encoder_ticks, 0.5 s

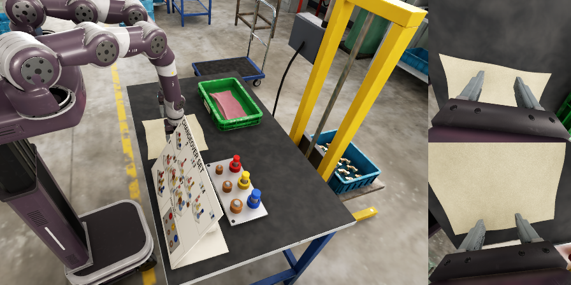R joints -21 93 -5 81 1 10 122, 439 -45 846, 0 0 -100, 98 -20 0, 65. L joints -4 97 -9 78 0 13 -98, 481 162 845, 1 0 -100, 98 -19 1, 65. Torso joints 947. Base. Camera 174 -831 1660, 36 62 -70, 89 -46 5
1812,3111,1994,2966,2055,2165,3431,65,2006,3149,1943,2940,2051,2201,938,65,947,0,0,2048

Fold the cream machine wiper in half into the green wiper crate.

1819,3191,1990,2877,2035,2175,3432,65,1996,3226,1943,2852,2035,2213,973,65,948,0,0,2048
